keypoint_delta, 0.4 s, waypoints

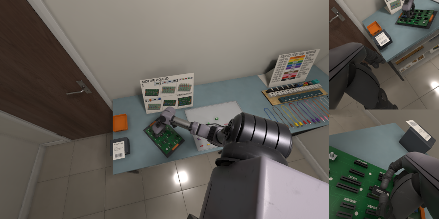R -32 898 299, 10 99 -5, -85 6 -53, 1, tips 15 34 109, 22 56 110, 5 45 63, -12 43 56, -28 40 51. L -290 566 -237, 18 97 -17, 14 -20 -97, 96, tips 15 12 123, 26 -105 124, 5 -106 125, -16 -106 122, -40 -102 103. Base. Head -64 60. Camera 936, 0 87 50, 100 0 0

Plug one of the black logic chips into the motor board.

R506505494483502511490501516t504522488i499480486m500500501r500500500l500500500 L500500500t500500500m500500500 B500500500
